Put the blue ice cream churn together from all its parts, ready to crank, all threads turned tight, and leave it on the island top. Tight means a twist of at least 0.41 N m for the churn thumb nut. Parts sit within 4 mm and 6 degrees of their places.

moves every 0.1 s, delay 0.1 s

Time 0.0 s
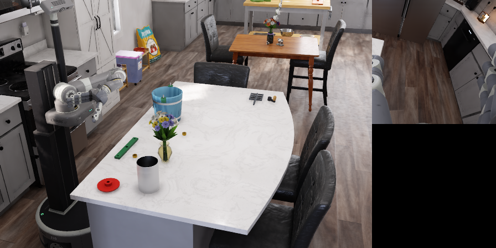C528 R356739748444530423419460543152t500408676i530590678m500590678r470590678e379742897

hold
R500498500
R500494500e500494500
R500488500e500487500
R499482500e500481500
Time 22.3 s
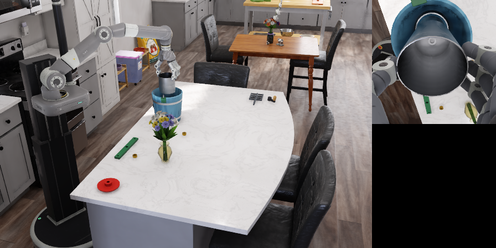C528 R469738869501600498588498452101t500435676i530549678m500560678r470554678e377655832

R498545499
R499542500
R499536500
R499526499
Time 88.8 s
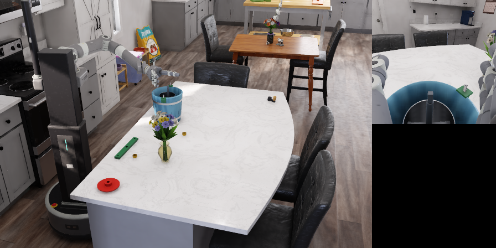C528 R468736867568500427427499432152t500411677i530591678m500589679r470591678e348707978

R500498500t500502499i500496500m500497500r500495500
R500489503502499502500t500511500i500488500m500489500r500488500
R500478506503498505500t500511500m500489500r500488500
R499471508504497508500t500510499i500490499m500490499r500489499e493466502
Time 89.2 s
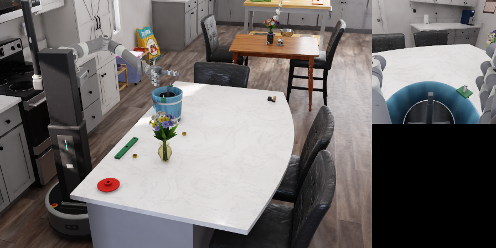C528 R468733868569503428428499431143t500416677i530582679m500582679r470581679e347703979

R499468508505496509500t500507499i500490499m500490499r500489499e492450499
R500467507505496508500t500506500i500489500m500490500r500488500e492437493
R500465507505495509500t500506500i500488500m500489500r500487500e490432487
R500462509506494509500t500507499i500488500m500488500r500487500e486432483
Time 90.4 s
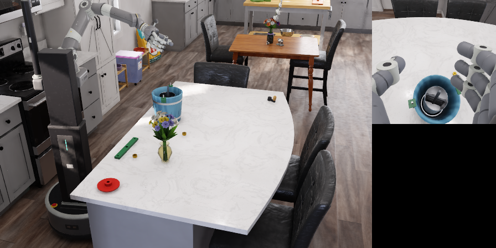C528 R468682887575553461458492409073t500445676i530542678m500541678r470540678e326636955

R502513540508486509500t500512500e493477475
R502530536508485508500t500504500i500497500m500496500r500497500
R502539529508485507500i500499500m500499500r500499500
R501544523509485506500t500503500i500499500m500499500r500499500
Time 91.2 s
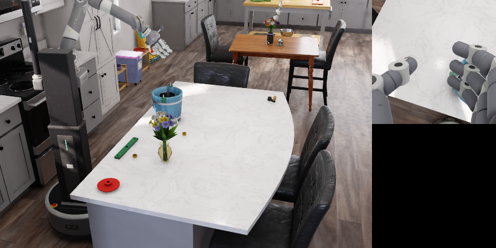C528 R468709913569572506499509400051t500462676i530537678m500536678r470536678e332621927

R500521506504494501500i500501500e512500486
R499511502
hold
hold
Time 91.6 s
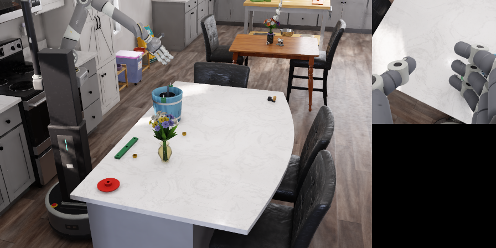C528 R468717916567572514507514401055t500459676i530538678m500538678r470538678e335621924

hold
hold
hold
R500501499
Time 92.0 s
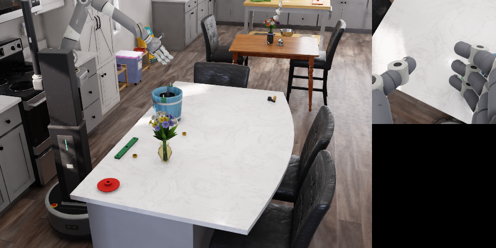C528 R468717916567572514506514401055t500459676i530538678m500538678r470538678e335621924

hold
R500501499
hold
hold
hold
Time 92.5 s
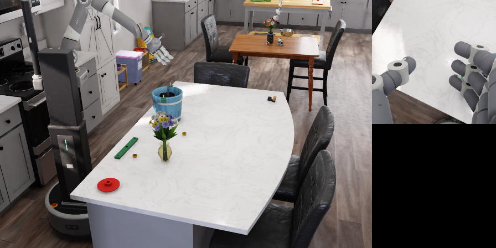C528 R468717916567572514506514401055t500459676i530538678m500538678r470538678e336621924

B498500497
B493500489
B485500478
R500499496 B478501468
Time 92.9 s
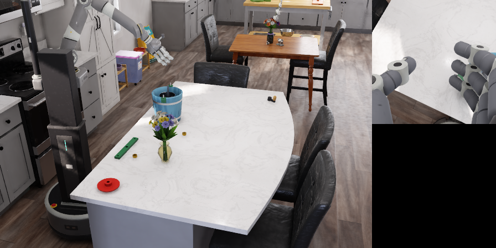C528 R469717908568573512503513401055t500459676i530538678m500538678r470538678e337621919

B473501459
R500499497 B467501451
R500500500 B462502444
B457503436
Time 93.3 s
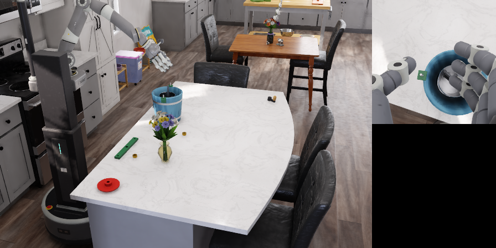C528 R469717868569573502489513402056t500459676i530538678m500538678r470538678e340621899

B453503431
R499499499 B450503428
B449504424
B448504422
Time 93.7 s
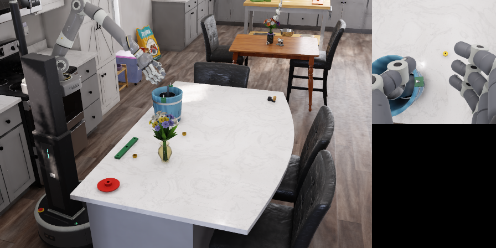C528 R457717808567573487467513407056t500459676i530538678m500538678r470538678e338621868

B447504423
B447504424
B448504424
B451504428
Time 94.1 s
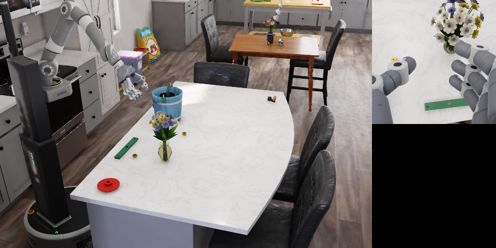C528 R429717750562573471446514417056t500459676i530538678m500538678r470538678e329621836

R500500501 B454503433
B458503440
B463502446
B469502454
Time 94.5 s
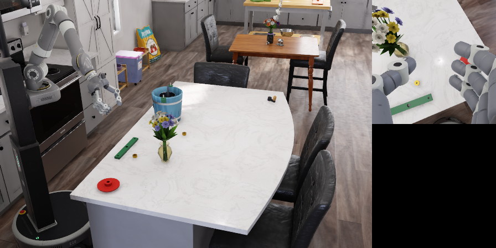C528 R398717708556572460431514429056t500459676i530538678m500538678r470538678e316621812

R502500502 B475502463
R502500502 B481501472
B487501482
R501500502 B494501490
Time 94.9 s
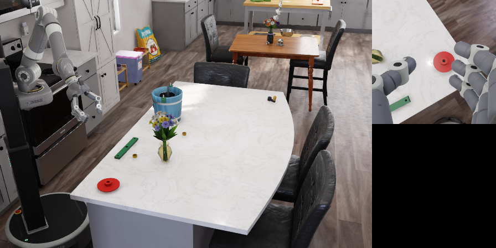C528 R380717691552572455425514435056t500459676i530538678m500538678r470538678e308621802

R502500502 B502501492
B511501483
R501500501 B521500467
R500500499 B530499450
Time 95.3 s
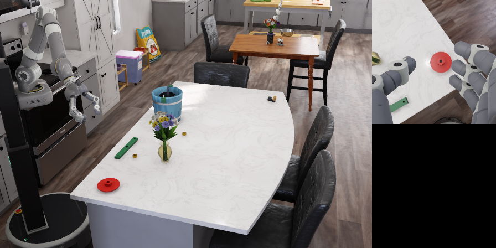C528 R380717689550572453422514439056t500459676i530538678m500538678r470538678e311621802

B538498439
R500501499 B544498432
B549497427
R500500500 B551496422
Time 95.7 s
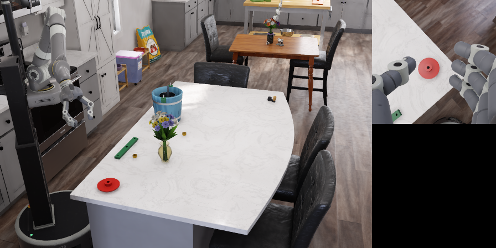C528 R372717674540572444412514454056t500459676i530538678m500538678r470538678e326621798

B551496422
B549496427
B546497433
B540497441
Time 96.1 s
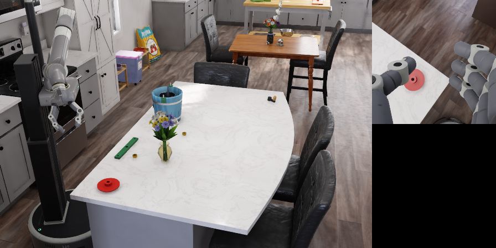C528 R360717659527573437404514475056t500459676i530538678m500538678r470538678e342621790

B533498451
B524498465
R500499500 B514499480
R500499501 B505499493
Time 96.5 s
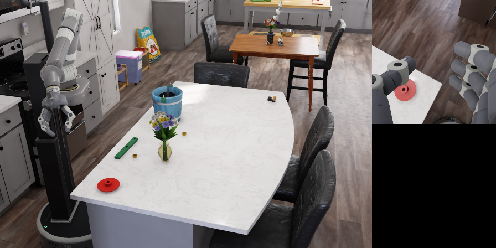C528 R352717652520573434402514486056t500459676i530538678m500538678r470538678e350621784

R500500501
hold
R501500500
hold
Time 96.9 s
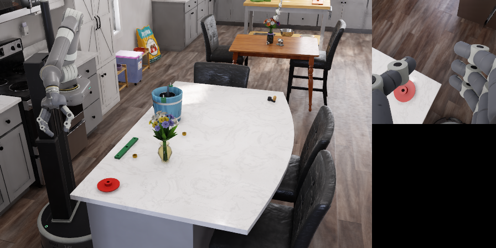C528 R352717652520572434402514486056t500459676i530538678m500538678r470538678e350621785

hold
hold
hold
hold
R506509503503499502500 B500500500
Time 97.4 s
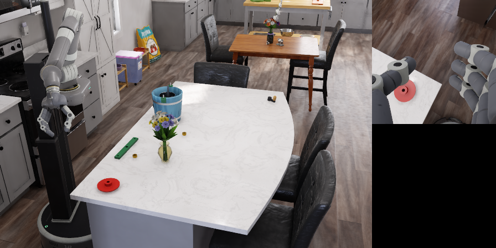C528 R353717652520572434402514486056t500459676i530538678m500538678r470538678e350621785

R513519505505497504500
R522530507508496506500
R526538509511495507500
R529542511512494508500
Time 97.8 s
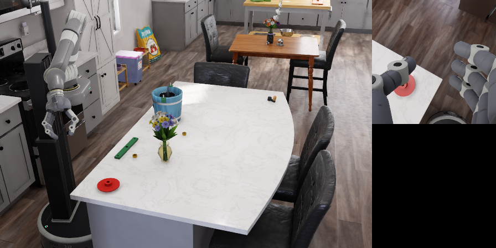C528 R359727655517580442402508482056t500459676i530538678m500538678r470538678e360628781

R529542511512493508500
R529542511512493507500
R529543511513493507500
R529543511513493507500
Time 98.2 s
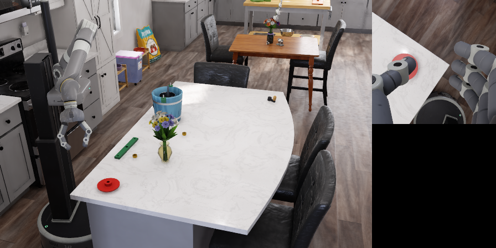C528 R372746660512590459404501473056t500459676i530538678m500538678r470538678e373640775

R529543510512493506500
R529543511513493505500
R529543511513492505500
R529543510513492505500
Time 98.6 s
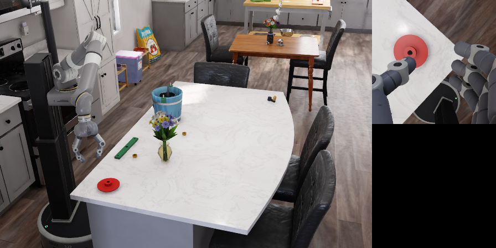C528 R384766666506598479407498463056t500459676i530538678m500538678r470538678e382655767

R529543510512493504500
R525543509511493503500
R519540507509494502500
R511533504505497501500
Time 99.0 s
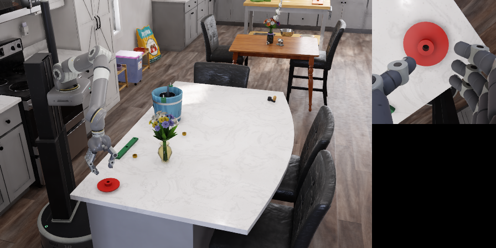C528 R396785670500600497412499452056t500459676i530538678m500538678r470538678e386673759

R504524502
R501512501
hold
hold
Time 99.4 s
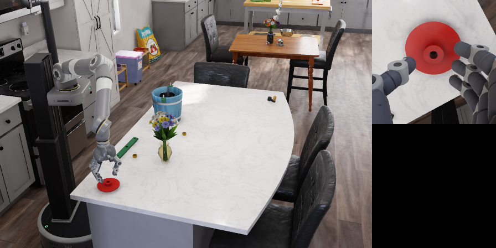C528 R398794671500600500413500451056t500459676i530538678m500538678r470538678e387677757

hold
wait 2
R501499500
hold
hold
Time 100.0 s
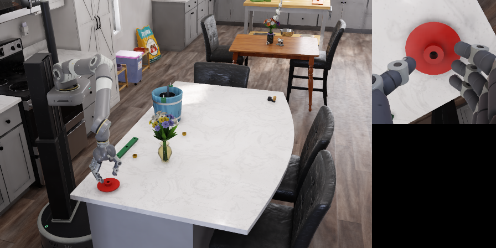C528 R398793671500600500413500451056t500459676i530538678m500538678r470538678e387677758

hold
R500507500
R501515500501500500500
R501519499
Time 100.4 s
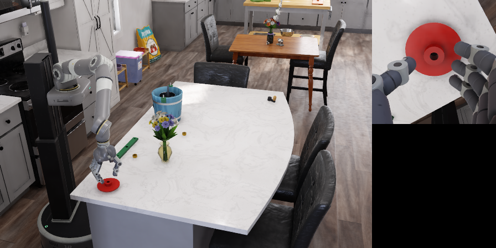C528 R398797671500600500413500451056t500459676i530538678m500538678r470538678e387679757

R501519498
R500515499
R499510501
R500505500
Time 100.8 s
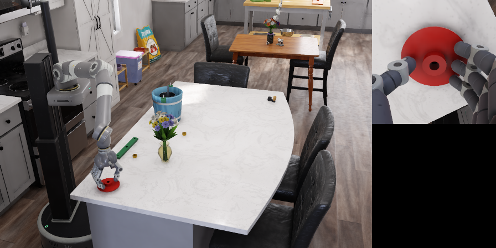C528 R399803671500600501413500451056t500459676i530538678m500538678r470538678e387684755

hold
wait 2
Rt500509500i500492500m500491500r500492500
Rt500512500i500488500m500488500r500488500
Rt500512500i500488500m500487500r500488500
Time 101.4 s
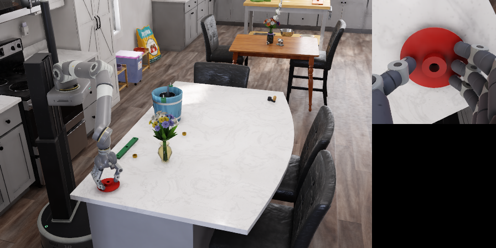C528 R399804671500600500413500451048t500463676i530534678m500534678r470534678e387684755

Rt500513500i500488500m500488500r500488500
Rt500502499i500500499m500499499r500501500
Rt500508497i500499499m500496498r500500499
Rt500514494i500497498m500491496r500497498
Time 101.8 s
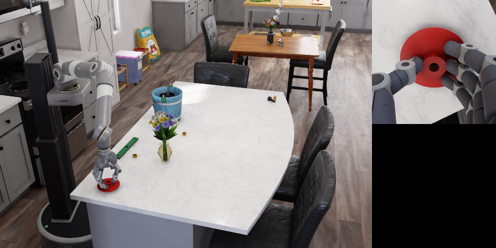C528 R399804671500600500413500451034t500471676i530525678m500528679r470525678e387684755

Rt500517493i500494498m500489496r500493497
Rt500517494i500493498m500486496r500492498
Rt500515495m500484496
Rm500482496
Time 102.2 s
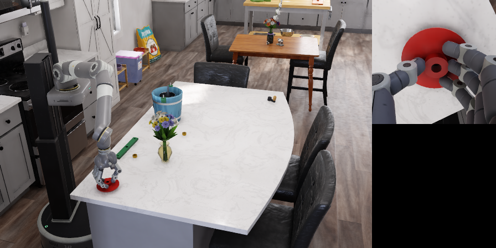C528 R399804671500600500413500451031t500476674i530519675m500530678r470519675e387684755

Ri500498500
Rt500514495i500498500m500480495r500498500
hold
hold
R500501500
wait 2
R500489501500499500500
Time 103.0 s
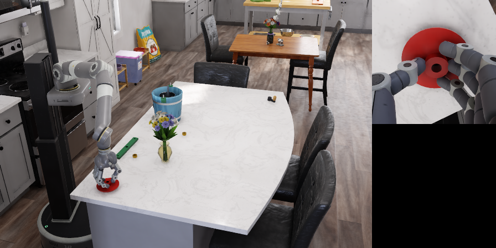C528 R399804671500600500413500451031t500475675i530516675m500530678r470516675e387684755

R501477504500498500500
R505465513500495499500
R508460523500492500500e506465524
R511456529500489500500e506462530
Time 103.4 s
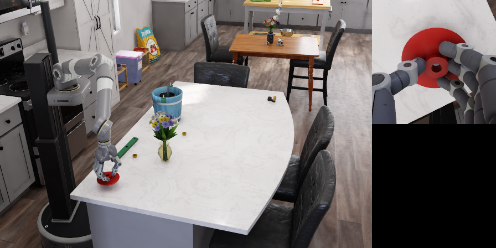C528 R400790676500600500417500445031t500476675i530516675m500530679r470517675e388672761

R512456531501488501500t500515495i500499500m500479494r500498499e502461530
R512456531501488501500e499462530
R511456531501487500500
R512457532501487500500
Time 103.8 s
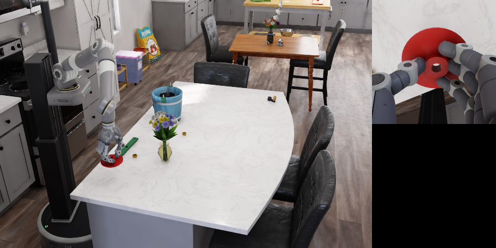C528 R405771690501600500429500430031t500476675i530515675m500530679r470516675e387655775

R512456532501488501500
R512456531501488501500
R512456531501488501500
R512456531501488501500
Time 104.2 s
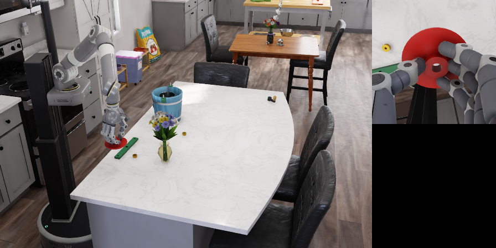C528 R410752703500600500442500418031t500476675i530515675m500530679r470516675e382640788

R512456532501487500500
R512457533501487500500
R513458534501487501500
R514461536500487501500
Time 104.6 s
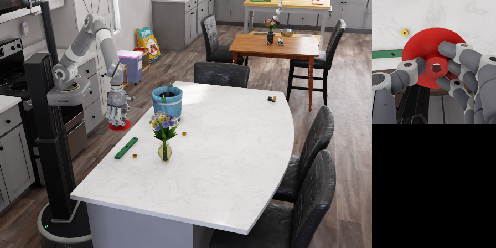C528 R415734718500600500459500409031t500476675i530515675m500530679r470516675e373629800

R515465539500487501500
R516470543501487501500
R517475545501486500500
R519480547501486500500
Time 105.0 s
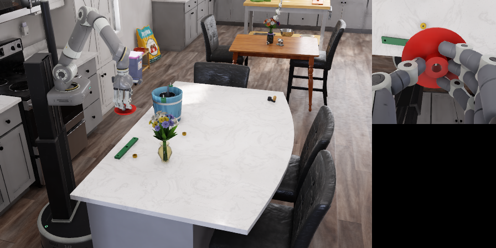C528 R422720736500600499479499402031t500476675i530515675m500530679r470516675e363621810

R519485549501487501500
R519491550501487501500
R520495550500487500500
R519498551500488500500
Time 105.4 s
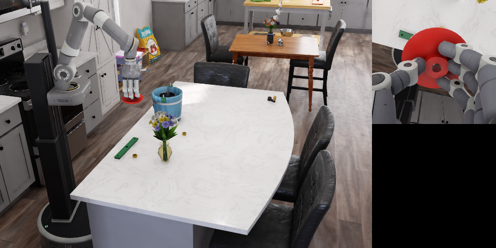C528 R430716758500600499499499400031t500476675i530515675m500530679r470516675e356617817

R518499551501488501500
R520499551501488500500
R520500550501488500500
R519501550501488500500
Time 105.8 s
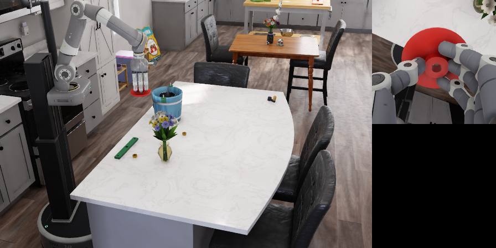C528 R438716781500600500517500401031t500476675i530515675m500530679r470516675e354616822

R519501551501488500500e503503515
R519502551500488500500
R519504551500488500500
R519505550501488500500
